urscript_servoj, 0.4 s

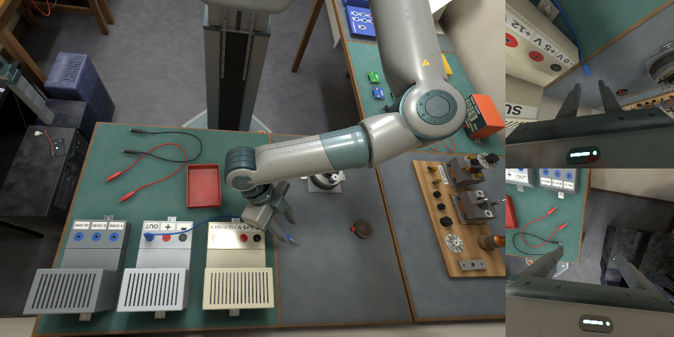R joints 32 81 -30 125 -95 96 -141, 423 -474 232, 0 0 -100, 0 -100 0, 128. L joints 75 14 -108 94 -127 102 145, 613 145 69, 28 54 -79, -87 50 4, 44. Torso joints 802. Base. Camera 757 -42 722, -43 13 -89, 1 99 14
servoj([0.5512, 1.4056, -0.5182, 2.1796, -1.6655, 1.6817, -2.4546]) # right
rq_move(0) # right
servoj([1.3138, 0.2485, -1.8863, 1.6325, -2.2086, 1.7836, 2.5389]) # left
rq_move(168) # left
set_torso([0.802])
set_base([0.000, 0.000, 0.0000])

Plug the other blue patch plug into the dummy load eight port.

servoj([1.2842, 0.2479, -1.8868, 1.6021, -2.2332, 1.7731, 2.5880]) # left
set_base([0.000, 0.000, -0.0003])
